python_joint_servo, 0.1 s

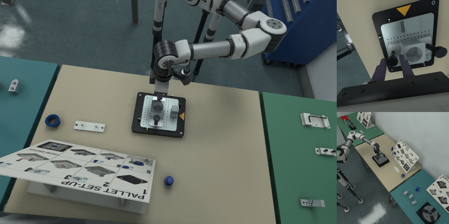R joints -46 98 88 119 82 88 -164, 650 -103 105, 0 0 -100, 100 1 0, 34. Torso joints 624. Base. Camera 1048 -114 777, -42 7 -90, -8 99 11
arm.servo_j([-0.801, 1.709, 1.533, 2.080, 1.432, 1.539, -2.858])
arm.gripper.move(0.034)
torso.move(0.624)
base.move(0.000, 0.000, 0.000)

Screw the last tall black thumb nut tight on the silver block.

arm.servo_j([-0.801, 1.711, 1.534, 2.079, 1.430, 1.537, -2.886])
arm.gripper.move(0.000)
